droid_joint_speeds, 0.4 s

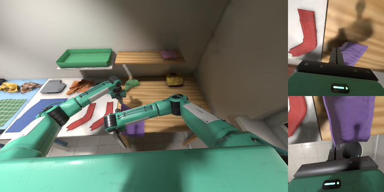R joints 58 -4 -101 95 48 -89 100, 374 155 108, 16 -2 -99, 6 -100 3, 3. L joints 52 29 -67 81 64 -91 50, 605 168 120, -12 -4 -99, 6 -100 3, 3. Torso joints 809. Base. Head -3 52. Camera 132 -1 794, 62 -3 -79, -5 -100 0

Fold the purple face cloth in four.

[0.04, 0.40, 0.05, 0.46, -0.05, 0.21, 0.06, 1.00, 0.12, -0.23, -0.10, 0.00, -0.10, -0.21, 0.22, 0.99, -0.001, 0.000, 0.000, 0.000, 0.00, 0.00]
